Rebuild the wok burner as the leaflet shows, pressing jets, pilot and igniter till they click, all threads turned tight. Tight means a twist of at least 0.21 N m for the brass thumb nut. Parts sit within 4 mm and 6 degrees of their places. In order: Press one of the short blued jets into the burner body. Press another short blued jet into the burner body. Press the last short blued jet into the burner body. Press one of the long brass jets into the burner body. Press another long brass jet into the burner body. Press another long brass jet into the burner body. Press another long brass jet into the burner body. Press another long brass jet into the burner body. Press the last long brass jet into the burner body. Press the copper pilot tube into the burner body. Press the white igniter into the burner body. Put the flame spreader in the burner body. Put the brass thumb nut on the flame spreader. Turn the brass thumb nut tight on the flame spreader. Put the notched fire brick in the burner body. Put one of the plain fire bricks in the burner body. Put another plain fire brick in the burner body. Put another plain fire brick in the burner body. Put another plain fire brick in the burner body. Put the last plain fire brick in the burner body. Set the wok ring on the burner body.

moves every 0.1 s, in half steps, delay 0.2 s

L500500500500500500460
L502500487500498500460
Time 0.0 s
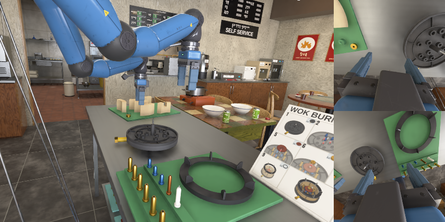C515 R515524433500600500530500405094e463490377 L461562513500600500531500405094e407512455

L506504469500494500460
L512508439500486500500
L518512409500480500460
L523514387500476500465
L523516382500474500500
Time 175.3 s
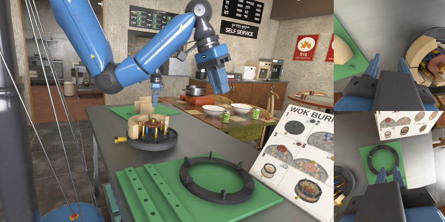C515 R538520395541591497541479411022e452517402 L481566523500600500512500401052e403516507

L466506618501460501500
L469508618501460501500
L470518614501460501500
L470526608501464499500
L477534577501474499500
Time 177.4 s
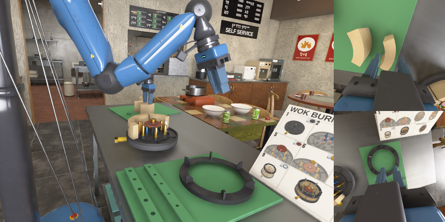C515 R538520395541591497541479411022e452517402 L467576570500600500563500422052e401514526

L500520500501500499460
L500508500500500500460
hold
L500500500
L500500500500500500460
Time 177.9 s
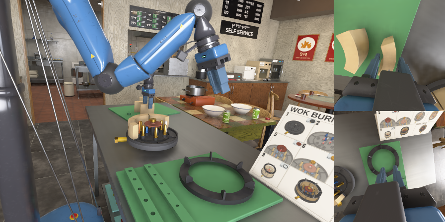C515 R538520395541591496541479411022e452517402 L468583570500600500563500422048e402513526

hold
hold
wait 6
L499478499
L500454494
L503420477501504499500
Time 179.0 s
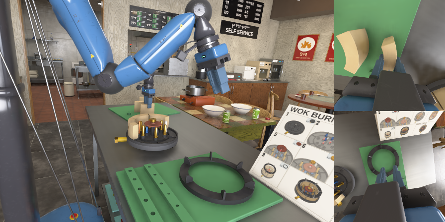C515 R538520395541591496541478411022e452517402 L468583570500600500563500422031e402513526

L504398452500510500500
L504404419500516500500
L506426395500522500500
L507450380500524500500
L509462373500526500500
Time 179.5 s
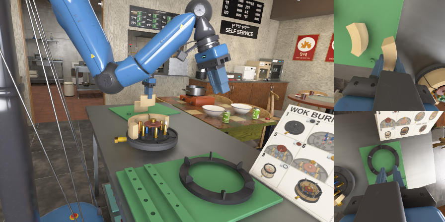C515 R538520395540591496541478411022e452517402 L469563560500600500557500418031e399516521

L510474372500526497500
L511482369502526493500
L511484369500526492500
L511484369500528492500
L509486367500528494500
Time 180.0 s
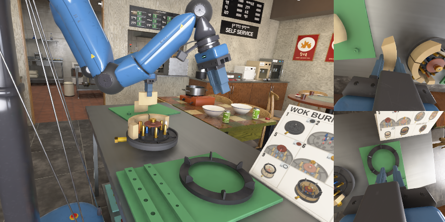C515 R538521395540591496541478411022e452517402 L472554526503600501536500407031e395520508

L509486367497526497500
L511484369496526496500
L511484369497526494500
L509486367499526499500
L508486369501528504500
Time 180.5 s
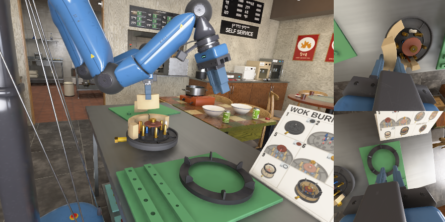C515 R538521395540591496541478411022e452517402 L475550487509600499509498400031e396520496

L508484369501528507500
L506490373503526509500
L506514393503522509500
L504542419501516507500
L503576456501508504500
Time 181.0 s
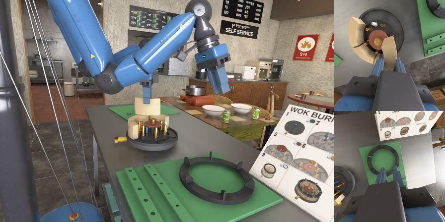C515 R538520395540591496541478411022e452517402 L477548456504600499487500401031e404514484

L499598484
L499588499
L500560500
L500526500
hold
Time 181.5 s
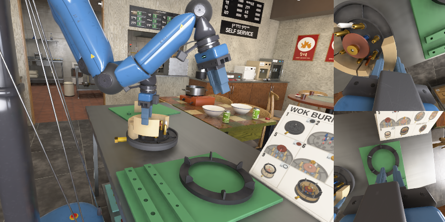C515 R538521395540591496541479411022e452517402 L478569444500600500480500402031e406512480

hold
L500498500
hold
L499498501
L498506504499502499500
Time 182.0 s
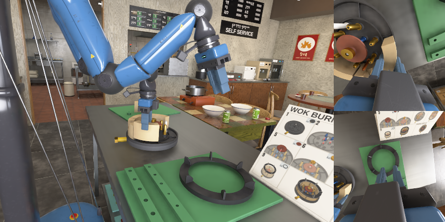C515 R538521394540591497541479411022e452517402 L478572444500600500480500402031e406512480

L500514506
L500516506
L500514503
L500512500
L500510500
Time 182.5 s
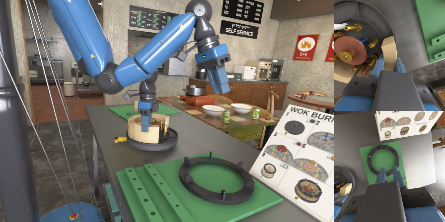C515 R538520395540591496541479411022e452517402 L478576445500600500479500402031e406513480

L500504500
hold
hold
L497502500500500500510
L497502500500500500507
hold
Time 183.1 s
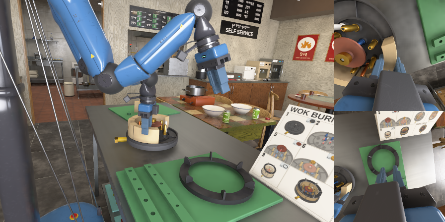C515 R538520395541591496541479411022e452517402 L478578445500600500479500402031e406512480

L500502500
L500488500
L500466500
L498444504
L498426510
